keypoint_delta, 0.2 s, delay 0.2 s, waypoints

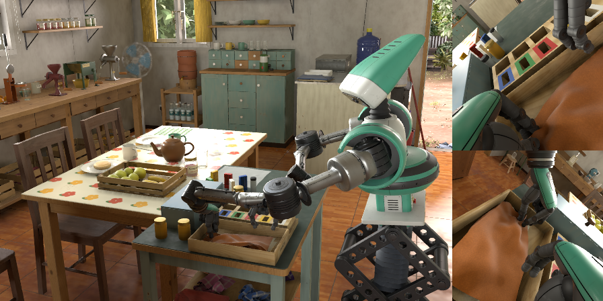R 116 733 1497, -5 100 2, -95 -6 30, 46, tips 15 16 124, 24 78 125, 6 78 125, -10 40 66, -22 39 60. L -68 764 1507, 1 100 1, -36 1 -93, 0, tips 16 -38 125, 25 -53 127, 8 -53 125, -10 -42 56, -22 -41 51. Base. Camera 1594, -1 29 96, 100 2 0

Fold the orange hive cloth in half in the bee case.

R501500499494500503502500500t500500500i500499500m500500500r500500500l500500500 L500504501501501502498501494t499501499i500494500m498495500r500501506l501503506 B500499500
